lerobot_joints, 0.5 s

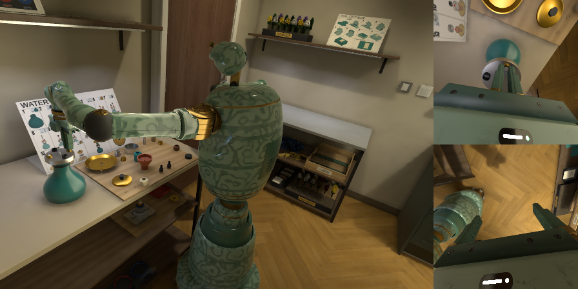R joints 91 14 87 122 53 122 3, 192 -568 175, 0 0 -100, 0 -100 0, 110. L joints 105 66 -92 80 129 -114 -35, 521 475 208, 0 -1 -100, -100 -8 0, 10. Torso joints 279. Base. Camera -384 918 716, 44 -78 -44, -83 -54 13
{"right_j1.pos": 91.0, "right_j2.pos": 14.3, "right_j3.pos": 87.5, "right_j4.pos": 121.5, "right_j5.pos": 52.8, "right_j6.pos": 122.0, "right_j7.pos": 2.6, "right_grip.pos": 100, "left_j1.pos": 105.0, "left_j2.pos": 66.1, "left_j3.pos": -91.9, "left_j4.pos": 79.6, "left_j5.pos": 129.3, "left_j6.pos": -113.6, "left_j7.pos": -34.5, "left_grip.pos": 9, "t1.pos": 278.8, "forward.pos": 0.0, "left.pos": 0.0, "turn_left.pos": 0.0}

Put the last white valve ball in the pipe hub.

{"right_j1.pos": 91.0, "right_j2.pos": 14.3, "right_j3.pos": 87.5, "right_j4.pos": 121.5, "right_j5.pos": 52.8, "right_j6.pos": 122.0, "right_j7.pos": 2.6, "right_grip.pos": 100, "left_j1.pos": 104.9, "left_j2.pos": 66.2, "left_j3.pos": -91.9, "left_j4.pos": 79.6, "left_j5.pos": 129.2, "left_j6.pos": -113.5, "left_j7.pos": -34.6, "left_grip.pos": 23, "t1.pos": 278.8, "forward.pos": 0.1, "left.pos": -0.2, "turn_left.pos": 0.0}
